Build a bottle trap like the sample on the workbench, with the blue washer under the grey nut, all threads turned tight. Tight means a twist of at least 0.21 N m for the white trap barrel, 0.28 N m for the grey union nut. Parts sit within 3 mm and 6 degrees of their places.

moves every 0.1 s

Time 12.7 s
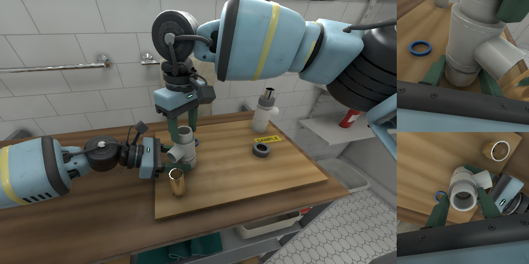C539 R493562324500600501441500419052e567516304 L494586323591535522523501403057e389551259

R499500500500444500500e499505502
R500500500501443500500
R500500499501443500500
R500501500500442500500
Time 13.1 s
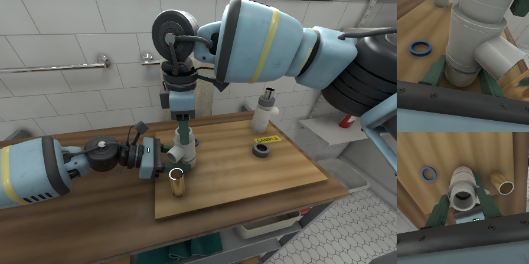C539 R493562324500600501522501402052e567519305 L494587323591535522523501403057e389551259

R499500500500442500500
R500500500501443500500
R500500500501443500500e500504501
R500500500500442500500
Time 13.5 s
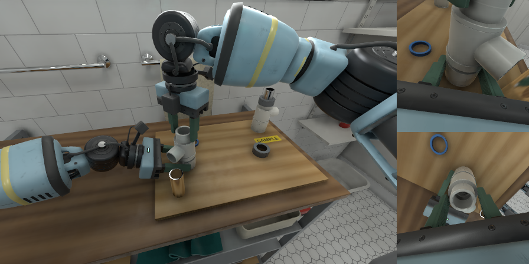C539 R493562324499600501588501453052e566522306 L494586323591535522523501403057e389551259

R500500500500442499500
R500500500501443500500
R500500500501443500500
R500500500500443500500
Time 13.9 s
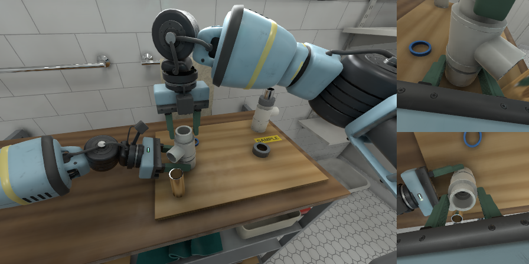C539 R493561324500600501593500536052e566526307 L494586323591535522523501403057e389551259

R500500500500444500460e498503501
R500500500501462500460
R500500500501485500460
R500501500500497500490
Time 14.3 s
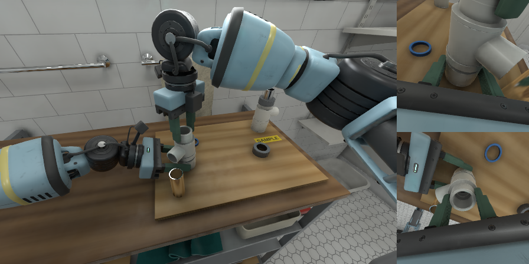C539 R493561324500600501560500580042e565527307 L494586323591535522523501403057e389551259

R500501500500501500490
R500501500500520500490e502488497
R500501500500544500500
R500501500499557500500e503487496
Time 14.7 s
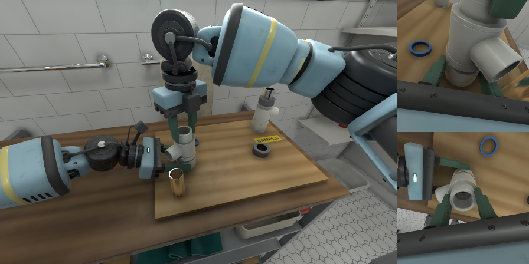C539 R493561324500600501582500557042e566523306 L494586323591535522523501403057e389551259

R500501500499560500500
R500501500499560500500
R500501500499559500500
R500501500499559500500e501491497
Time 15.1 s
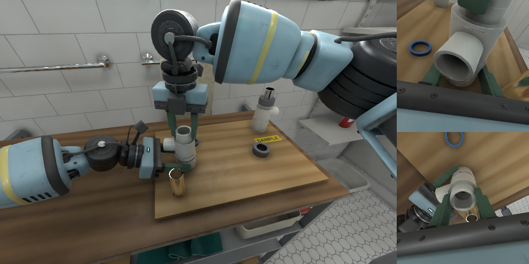C539 R493561324500600500596500472042e566519305 L494586323591535522523501403057e389551259

R500501500500560500500
R500501500500557500500
R500501500499554500500
R500501500499554500500
